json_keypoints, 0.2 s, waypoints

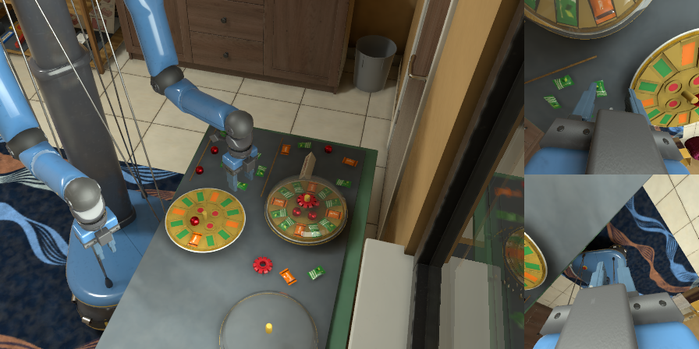R 460 -180 121, -1 0 -100, 5 -100 0, 23. L 456 253 80, 0 -1 -100, 11 -99 1, 54. Base. Camera 1272 -319 1211, -52 42 -74, 62 78 0
{"right": {"points": [461.1, -180.3, 241.0, 459.5, -158.6, 121.0, 461.5, -201.6, 120.9]}, "left": {"points": [455.3, 253.8, 200.0, 459.5, 216.1, 80.3, 451.7, 289.2, 79.6]}, "base": [0.0, 0.0, 0.000]}

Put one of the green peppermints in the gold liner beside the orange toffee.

{"right": {"points": [461.1, -180.0, 241.0, 459.4, -158.5, 121.0, 461.5, -201.5, 121.0]}, "left": {"points": [436.3, 307.4, 187.0, 448.9, 272.5, 67.1, 423.0, 341.4, 66.9]}}
